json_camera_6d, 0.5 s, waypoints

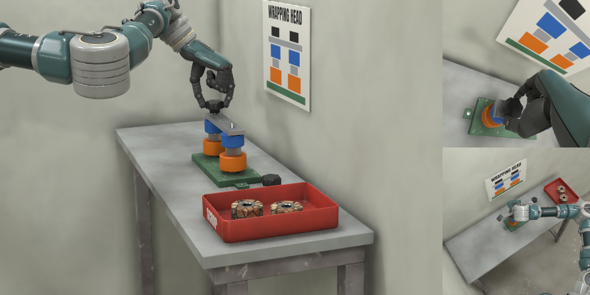R -15 -98 1564, 3 96 26, 100 -3 -1, 21, tips 17 23 124, 14 71 125, 6 45 62, -11 43 56, -22 42 51. Base. Camera 455, -3 -96 -26
{"arm": {"position": [-0.015, -0.098, 1.564], "rotation": [0.004, -0.264, 0.964, 0.999, -0.030, -0.013], "gripper": 0.021, "thumb": [0.017, 0.023, 0.124], "index": [0.014, 0.071, 0.125], "middle": [0.006, 0.045, 0.062], "ring": [-0.011, 0.043, 0.056], "little": [-0.022, 0.042, 0.051]}, "base": [0.000, 0.000, 0.000]}

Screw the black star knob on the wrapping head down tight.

{"arm": {"position": [-0.015, -0.097, 1.564], "rotation": [0.005, -0.264, 0.965, 0.999, -0.030, -0.013], "gripper": 0.030, "thumb": [0.016, 0.017, 0.124], "index": [0.015, 0.078, 0.125], "middle": [0.006, 0.044, 0.073], "ring": [-0.010, 0.040, 0.063], "little": [-0.022, 0.041, 0.057]}, "base": [0.000, 0.000, 0.000]}
